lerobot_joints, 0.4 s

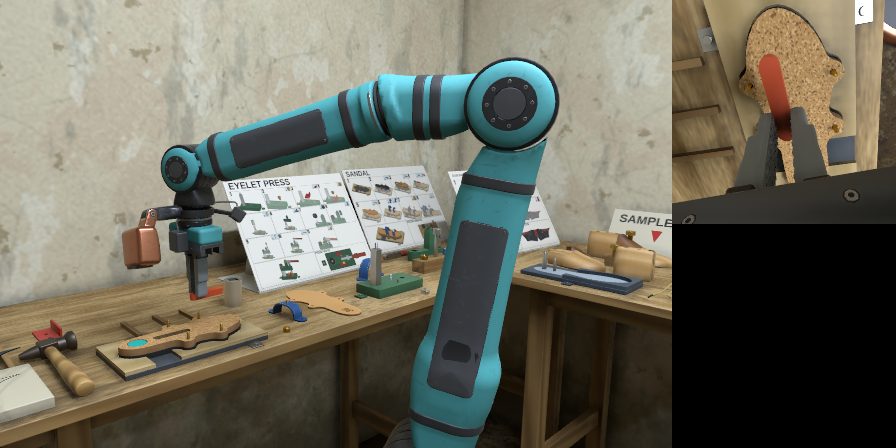R joints -6 -15 121 -1 75 -67, 487 41 102, 0 -1 -100, -95 30 -1, 13. Camera -189 782 386, 46 -87 -17, -89 -46 0
{"j1.pos": -5.9, "j2.pos": -15.4, "j3.pos": 120.5, "j4.pos": -0.7, "j5.pos": 74.8, "j6.pos": -66.5, "grip.pos": 12}

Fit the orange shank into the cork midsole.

{"j1.pos": -14.7, "j2.pos": -11.9, "j3.pos": 120.2, "j4.pos": -0.2, "j5.pos": 71.6, "j6.pos": -54.7, "grip.pos": 0}
